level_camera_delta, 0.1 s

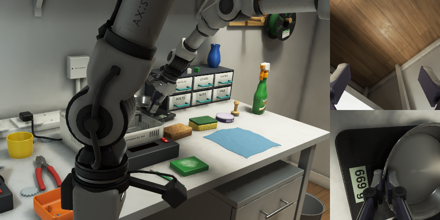R -19 431 1317, -39 92 7, -67 -33 66, 5. L -62 353 389, 0 100 0, -8 0 -100, 96. Camera 477, 2 31 95, 100 -7 0

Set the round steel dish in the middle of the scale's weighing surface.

R500503500500500500530 L500500500500500500500
